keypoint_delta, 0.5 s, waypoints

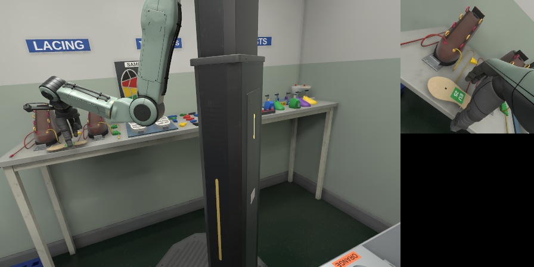R -592 254 834, -1 100 6, -44 -6 90, 103, tips 20 -6 149, 30 113 151, 8 119 150, -13 48 79. Base. Camera 1111, -2 31 95, 100 7 0

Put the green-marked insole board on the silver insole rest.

R491515499496494526534505466t500520500i500485499m500478500r500500499
